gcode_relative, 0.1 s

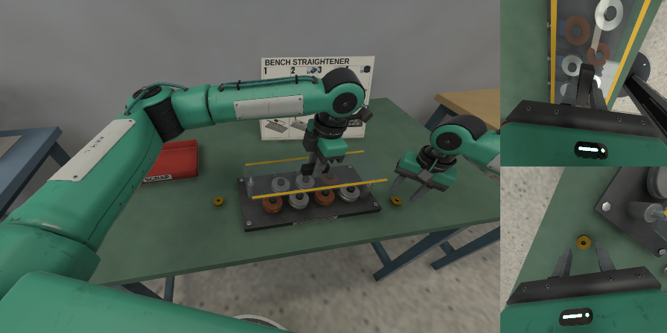R 561 -350 51, 0 1 -100, 44 90 1, 42. L 525 -82 137, 0 0 -100, -94 -35 0, 22. Camera 135 13 526, 68 13 -72, 19 -98 0

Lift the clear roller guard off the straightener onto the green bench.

T2 G91 G1 X1.4 Y2.1 Z0.8 A0.0 B0.0 C0.0 S8.2
